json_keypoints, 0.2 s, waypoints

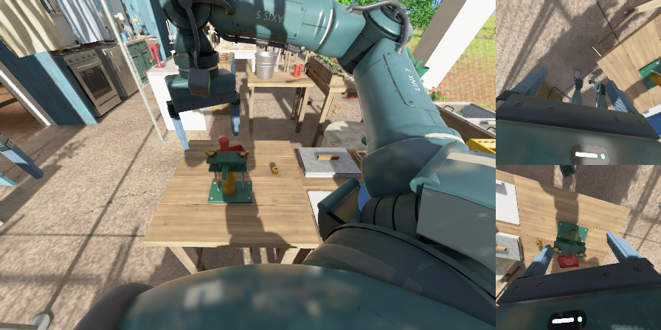R 392 -158 372, 0 0 -100, 16 99 0, 101. L 541 232 329, 0 0 -100, 0 -100 0, 110. Base. Head -35 43. Camera 97 -48 572, 59 -42 -69, -58 -82 0
{"right": {"points": [392.3, -158.2, 491.9, 382.8, -218.1, 371.9, 401.6, -98.4, 371.8]}, "left": {"points": [540.9, 232.2, 449.2, 540.8, 167.2, 329.2, 540.8, 297.2, 329.2]}, "base": [0.0, 0.0, 0.000], "head": [-0.615, 0.757]}

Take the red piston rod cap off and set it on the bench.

{"right": {"points": [413.6, -173.4, 492.3, 382.4, -199.5, 372.4, 444.3, -147.0, 372.3]}, "base": [0.2, -0.2, 0.001]}
